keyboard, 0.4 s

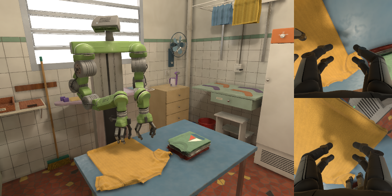R -154 527 1005, 2 100 -4, 35 3 94, 50, tips 18 -33 147, 18 33 147, -18 33 146, -18 -33 146. L -18 514 1018, 6 100 -2, 97 -5 24, 51, tips 19 33 146, 18 -33 146, -18 -33 146, -18 33 146. Base. Camera 599, -1 26 97, 100 2 0

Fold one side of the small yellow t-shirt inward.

R> d19 f2 w34 i1 e13 x1 L> d27 r3 s22 q16 j2
